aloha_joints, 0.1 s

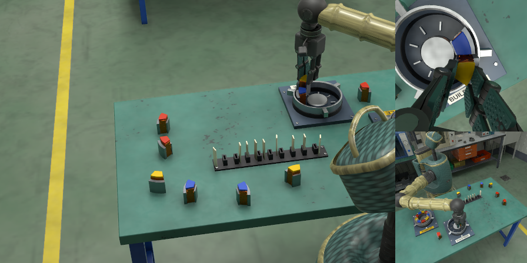R joints 122 54 69 82 108 97 -78, 805 -445 99, 1 1 -100, 97 24 1, 23. Torso joints 403. Base. Camera -492 737 1234, 68 -40 -61, -54 -84 -6
[2.129, 0.939, 1.196, 1.430, 1.879, 1.693, -1.368, 0.20, 0.403, 0.000, 0.000, 0.000]

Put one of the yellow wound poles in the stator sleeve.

[2.121, 0.943, 1.193, 1.439, 1.877, 1.680, -1.364, 0.00, 0.404, 0.000, 0.000, 0.000]
